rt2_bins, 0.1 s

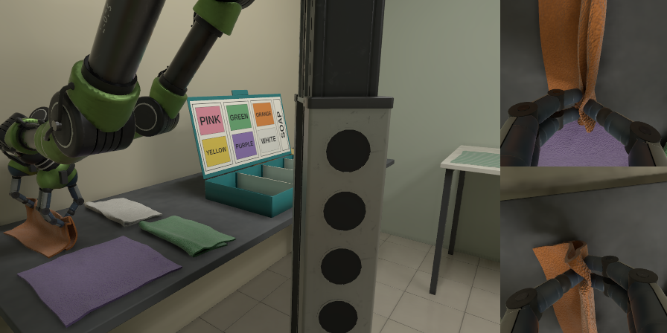R 669 -284 71, -1 -1 -100, -60 -80 2, 0, tips 0 -7 141, 12 9 144, -12 9 144. L 514 -169 71, 1 2 -100, -60 -80 -2, 1, tips 0 8 142, 12 -10 145, -12 -10 144. Base. Camera 3 608 399, 5 -97 -23, -100 -5 0

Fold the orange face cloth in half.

0 124 123 124 128 128 128 255 128 128 128 128 128 128 128 128 128 125 123 124 128 128 128 255 128 128 128 128 128 128 128 128 128 128 128 128
